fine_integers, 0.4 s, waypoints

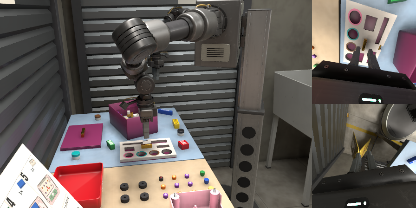R 461 -280 132, 0 0 -100, -84 54 0, 19. L 278 402 78, 0 0 -100, 45 -89 0, 23. Base. Camera -83 1327 553, 30 -89 -33, -95 -31 -2
46110,-28026,13249,-15034,27579,-21,1883,27760,40241,7818,-30516,-7267,-21,2278,0,0,0

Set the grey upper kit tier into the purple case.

46116,-28037,13240,-15030,27570,-27,1883,27876,40131,3209,-30527,-7212,1,2278,-8,0,-6
